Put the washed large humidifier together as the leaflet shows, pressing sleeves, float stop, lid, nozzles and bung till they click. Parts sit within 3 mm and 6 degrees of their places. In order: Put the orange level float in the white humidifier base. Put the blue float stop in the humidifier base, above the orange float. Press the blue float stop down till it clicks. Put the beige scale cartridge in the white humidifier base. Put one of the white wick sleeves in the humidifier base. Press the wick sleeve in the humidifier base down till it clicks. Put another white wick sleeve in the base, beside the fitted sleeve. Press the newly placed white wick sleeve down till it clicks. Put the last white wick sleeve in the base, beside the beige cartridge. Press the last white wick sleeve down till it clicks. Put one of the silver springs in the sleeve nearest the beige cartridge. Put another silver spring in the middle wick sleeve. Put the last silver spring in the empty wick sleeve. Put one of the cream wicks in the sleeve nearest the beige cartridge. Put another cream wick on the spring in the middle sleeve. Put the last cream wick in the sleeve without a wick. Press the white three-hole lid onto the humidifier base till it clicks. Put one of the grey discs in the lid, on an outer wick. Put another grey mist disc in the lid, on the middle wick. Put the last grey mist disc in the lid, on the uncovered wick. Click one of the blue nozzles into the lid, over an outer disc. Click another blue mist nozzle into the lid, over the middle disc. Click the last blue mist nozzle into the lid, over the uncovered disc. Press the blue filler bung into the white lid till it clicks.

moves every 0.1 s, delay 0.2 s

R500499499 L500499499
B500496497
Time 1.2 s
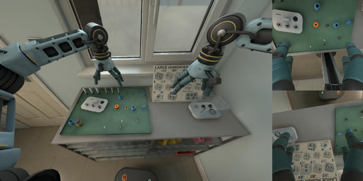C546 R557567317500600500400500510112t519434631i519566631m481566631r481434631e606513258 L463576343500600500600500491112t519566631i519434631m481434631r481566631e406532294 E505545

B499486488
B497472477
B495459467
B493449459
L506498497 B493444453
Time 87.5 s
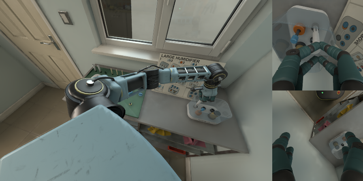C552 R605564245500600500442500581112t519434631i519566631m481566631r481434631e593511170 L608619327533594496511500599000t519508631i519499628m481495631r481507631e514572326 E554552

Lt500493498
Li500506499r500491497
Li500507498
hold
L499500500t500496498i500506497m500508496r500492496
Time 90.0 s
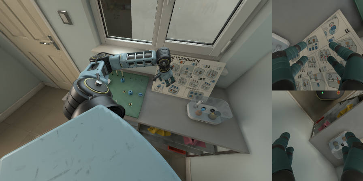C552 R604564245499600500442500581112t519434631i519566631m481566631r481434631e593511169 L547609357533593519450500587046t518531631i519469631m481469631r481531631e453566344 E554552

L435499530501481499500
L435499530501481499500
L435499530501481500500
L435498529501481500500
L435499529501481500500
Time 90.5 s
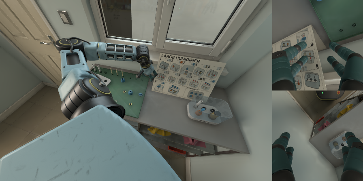C552 R604564245500600500442500581112t519434631i519566631m481566631r481434631e593511169 L520609370528592528428500570046t518531631i519469631m481469631r481531631e431545338 E554552

L435499529501480499500e483468475
L435499529501480500500
L435498529501480500500
L435498529502481500500
L435499528502481500500
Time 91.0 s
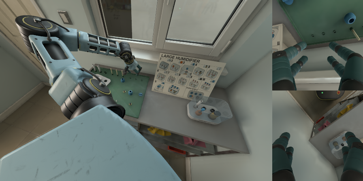C552 R605564245500600500442500581112t519434631i519566631m481566631r481434631e593511169 L493609383520591536412500547046t518531631i519469631m481469631r481531631e422528327 E554552

L435499528502481500500
L435499528502480500500
L435499528502480501500
L435498528502480501500
L435499528502481501500
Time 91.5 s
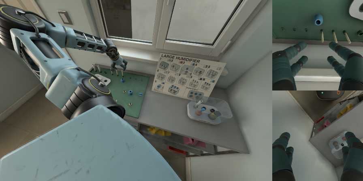C552 R605564245500600500442500581112t519434631i519566631m481566631r481434631e593511169 L466609396510590542402501522046t518531631i519469631m481469631r481531631e419522320 E554552

L435499528502481500500
L435500528502481500500
L436501529502480501500e500515509
L436503529502481501500
L440506529502483501500
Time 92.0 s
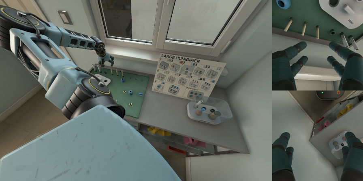C552 R605564245500600500442500581112t519434631i519566631m481566631r481434631e593511169 L439609408498589545400501494046t518531631i519469631m481469631r481531631e418523320 E554552

L446511528501488501500
L456514525
L471516520
L484514514
L494509507
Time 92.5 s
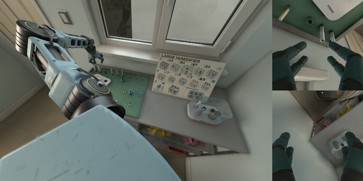C552 R605564245500600500442500581112t519434631i519566631m481566631r481434631e593511169 L415613421488589544404500473046t518531631i519469631m481469631r481531631e420533326 E554552

L498504502501500501500
hold
hold
hold
hold
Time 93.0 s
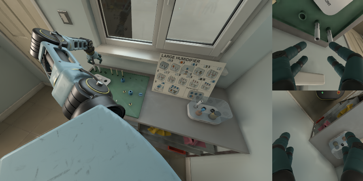C552 R605564245500600500442500581112t519434631i519566631m481566631r481434631e593511169 L411616424487588545404500472046t518531631i519469631m481469631r481531631e422538329 E554552

hold
L501499498
L502499497
hold
hold
hold
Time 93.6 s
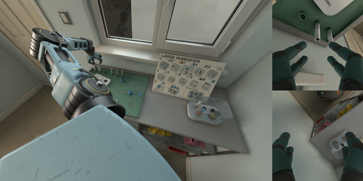C552 R605564245500600500442500581112t519434631i519566631m481566631r481434631e593511169 L411617424487588545404500472046t518531631i519469631m481469631r481531631e422537329 E554552

hold
Le498504499
Le495509497
hold
Le493514496
hold
Le493515494
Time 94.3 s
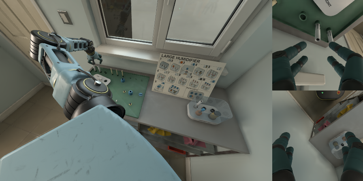C552 R605564245500600500442500581112t519434631i519566631m481566631r481434631e593511169 L411617424487588545404500473046t518531631i519469631m481469631r481531631e421539328 E554552

hold
hold
hold
hold
hold
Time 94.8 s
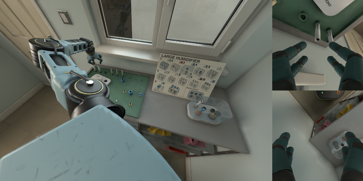C552 R605564245500600500442500581112t519434631i519566631m481566631r481434631e593511169 L411617424487588545404500472046t518531631i519469631m481469631r481531631e418543326 E554552

L498505505t500495500i500505500m500505500r500495500
L496512512
L495520515t500495500m500505500r500495500
L496523514t500495500i500505500m500506500r500495500
L497520509501500500500t500495500i500505500m500505500r500495500
L498515504t500495500i500505500m500506500r500495500
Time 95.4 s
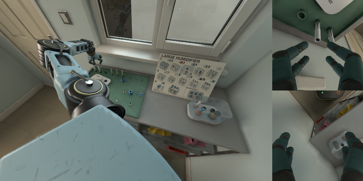C552 R605564245500600500442500581112t519434631i519566631m481566631r481434631e593511169 L410620427487589545404500473037t518527631i519473631m481473631r481527631e422546330 E554552

L499509500t500495500i500505500m500506500r500495500
Lt500495500i500504500m500506500r500495500
L500502499t500495500i500504500m500506500r500495500
Lt500495500i500504500m500506500r500495500
Lt500495500i500504500m500506500r500495500
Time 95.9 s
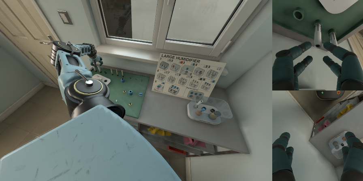C552 R605564244500600500442500581112t519434631i519566631m481566631r481434631e593511169 L410627430487588545404500473022t518519631i519480631m481482631r481520631e427550334 E554552

Lt500495500i500504500m500506500r500495500
L500499498t500495500i500504500m500506500r500495500
Lt500499500i500499500m500506500r500495500
Lm500506500r500495500
Lr500495500
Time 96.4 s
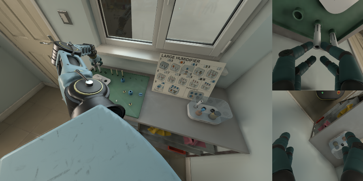C552 R605564245500600500442500581112t519434631i519566631m481566631r481434631e593511169 L409627430487588545404500473012t518512632i519484631m481490631r481512631e427550334 E554552

Li500501500r500495500
Lt500496499i500504499m500504498r500497499
Lt500493497i500509497m500509495r500492496
Lt500491496i500514495m500514493r500488493
Lm500513493
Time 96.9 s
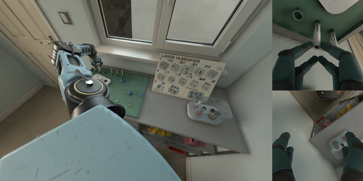C552 R605564245500600500442500581112t519434631i519566631m481566631r481434631e593511169 L409627430487588545404500473013t518512631i519483631m481494632r481508632e427550334 E554552

Li500514495r500488494
hold
hold
L500489498
L500478497
L501465493
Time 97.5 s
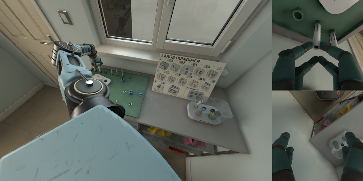C552 R605564245500600500442500581112t519434631i519566631m481566631r481434631e593511169 L409627430487588545404500473010t518510630i519484631m481496631r481507631e427550334 E554552

L503456487
L506446481e473480473
L509440476e472481468
L519441472500502500500e475480467
L530448468500504500500e479480469
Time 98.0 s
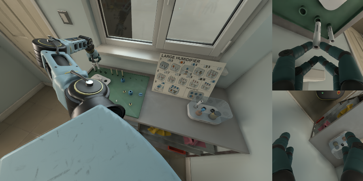C552 R605564244500600500442500581112t519434631i519566631m481566631r481434631e593511169 L411612426487588545404500472010t518510630i519484631m481496631r481507631e420544328 E554552

L544462467500508500500e484483474
L553475467500512500500
L560486468499515499500
L563494469499516499500
L564498469499516499500
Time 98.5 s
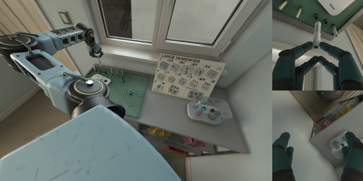C552 R605564245500600500442500581112t519434631i519566631m481566631r481434631e593511169 L426594414491588547402499481010t518510630i519484631m481496631r481507631e411536316 E554552

L565499469499517499500e498499496
L565499468499517499500e500501500
L565499469499517499500e502504505
L565499469499516499500
L565499469499517499500
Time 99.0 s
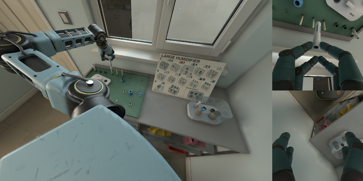C552 R605564245500600500442500581112t519434631i519566631m481566631r481434631e593511169 L453593402502588548400499504010t518510630i519484631m481496631r481507631e409534312 E554552

L565499469499517499500
L564500469499517499500
L564499469500516499500
L564499468500516499500
L564499468500516500500
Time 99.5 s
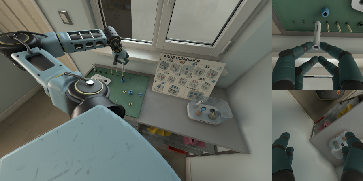C552 R605564245500600500442500581112t519434631i519566631m481566631r481434631e593511169 L479593389513588545404500527010t518510630i519484631m481496631r481507631e412535317 E554552

L564499469499517500500
L564499469499517500500
L563498469500516499500
L563498469500516499500
L563498469500516499500
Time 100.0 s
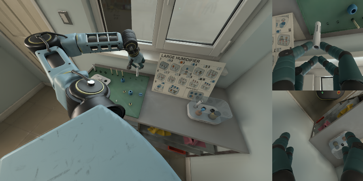C552 R605564245500600500442500581112t519434631i519566631m481566631r481434631e593511169 L506592377522589541413499549010t518510630i519484631m481496631r481507631e420540328 E554552

L563498469500516499500i500514494
L563499469500516499500
L563498469500516499500e553522524
L562498469500517499500
L562498468500516500500
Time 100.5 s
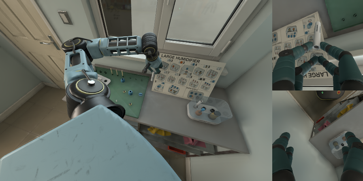C552 R605564245500600500442500581112t519434631i519566631m481566631r481434631e593511169 L533592364531588535426500567010t518510631i519484631m481496631r481507631e437549341 E554552

L562498468500516500500
L563498468500516499500
L563498468501516499500
L563498469501516499500e561508498
L562498468501516499500e560505494
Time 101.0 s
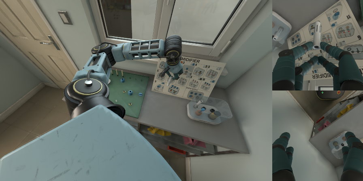C552 R604564245500600500442500581112t519434631i519566631m481566631r481434631e593511169 L559592351538589526443500582010t518510631i519485631m481496631r481507631e461557348 E554552

L562498469500516499500e559503490
L562499469500517499500e558501486
L562498469500517499500e557499482
L562498469500516499500e555497478
L562498469500516498500
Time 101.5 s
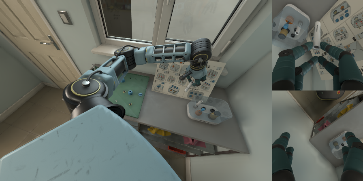C552 R604564245500600500442500581112t519434631i519566631m481566631r481434631e592511169 L586591338543589516464500593010t518510631i519485631m481496631r481507631e486559345 E554552

L561499470500516498500
L558503471501515498500
L552510474501514499500
L539526480
L525541488500505498500
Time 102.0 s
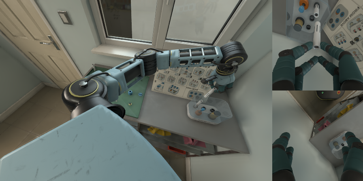C552 R604564244500600500442500581112t519434631i519566631m481566631r481434631e592511169 L611591325546589506487500599010t518510631i519485631m481496631r481507631e509557334 E554552

L512551495
L504551499
L499542501
L497531502
L497517501
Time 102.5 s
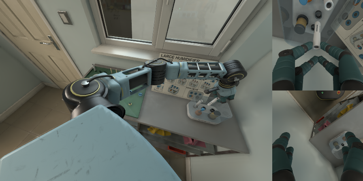C552 R604564244500600500442500581112t519434631i519566631m481566631r481434631e592511169 L621608321547588503493501600010t518510631i519485631m481496631r481507631e518562324 E554552

L498508501
hold
hold
hold
hold
